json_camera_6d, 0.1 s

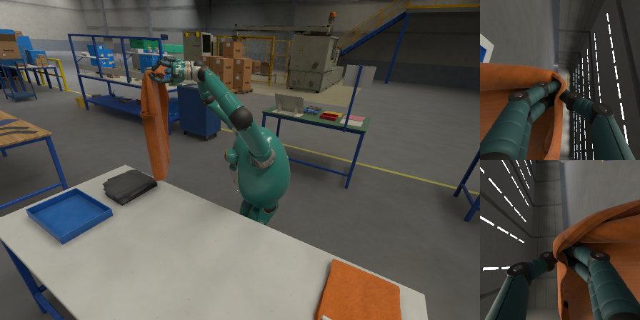R -468 -545 1321, -93 12 -34, -5 89 44, 0, tips 0 -3 141, 12 4 144, -12 6 145. L -394 -392 1020, -100 0 -10, 5 -89 -45, 0, tips 0 5 142, 12 -7 145, -12 -6 144. Base. Camera 909, 5 -89 -45
{"right": {"position": [-0.468, -0.545, 1.321], "rotation": [-0.359, -0.431, 0.828, -0.050, 0.895, 0.444], "gripper": 0.000, "thumb": [0.000, -0.003, 0.141], "index": [0.012, 0.004, 0.144], "middle": [-0.012, 0.006, 0.145]}, "left": {"position": [-0.394, -0.392, 1.020], "rotation": [0.085, 0.450, -0.889, 0.047, -0.893, -0.447], "gripper": 0.000, "thumb": [0.000, 0.005, 0.142], "index": [0.012, -0.007, 0.145], "middle": [-0.012, -0.006, 0.144]}, "base": [0.000, 0.000, 0.000]}

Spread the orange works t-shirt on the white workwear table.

{"right": {"position": [-0.466, -0.545, 1.318], "rotation": [-0.357, -0.433, 0.828, -0.052, 0.894, 0.445], "gripper": 0.000, "thumb": [0.000, 0.015, 0.129], "index": [0.012, -0.012, 0.136], "middle": [-0.012, -0.012, 0.135]}, "left": {"position": [-0.392, -0.391, 1.018], "rotation": [0.083, 0.451, -0.888, 0.049, -0.892, -0.449], "gripper": 0.000, "thumb": [0.000, -0.016, 0.128], "index": [0.012, 0.012, 0.135], "middle": [-0.012, 0.012, 0.135]}, "base": [0.000, 0.001, 0.001]}
